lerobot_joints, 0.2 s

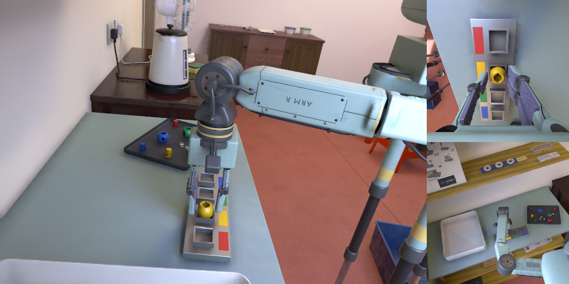R joints -89 104 87 100 76 91 -109, 625 312 52, 0 0 -100, 99 13 0, 40. Torso joints 559. Camera 579 837 440, 8 -90 -44, -98 -14 11
{"j1.pos": -89.2, "j2.pos": 104.1, "j3.pos": 87.1, "j4.pos": 100.0, "j5.pos": 75.6, "j6.pos": 90.6, "j7.pos": -108.8, "grip.pos": 33, "t1.pos": 559.4}

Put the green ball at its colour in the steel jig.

{"j1.pos": -89.1, "j2.pos": 105.2, "j3.pos": 85.9, "j4.pos": 99.2, "j5.pos": 74.3, "j6.pos": 91.8, "j7.pos": -108.5, "grip.pos": 33, "t1.pos": 559.4}
